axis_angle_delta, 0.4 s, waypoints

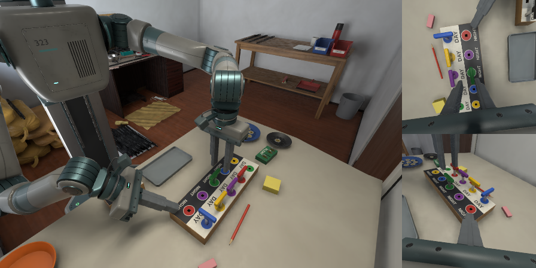R 674 6 832, 47 62 -63, 80 -60 0, 0. L 695 182 899, 1 0 -100, -99 -14 -1, 34. Camera 964 -175 1343, -57 57 -59, 70 71 1

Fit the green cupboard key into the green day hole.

right position: -0.1 0.0 -0.6; rotation: -0.46 -0.24 -0.86 0.2; gripper: 0.0
left position: -1.0 -1.3 -1.2; rotation: 0.19 0.97 -0.15 0.4
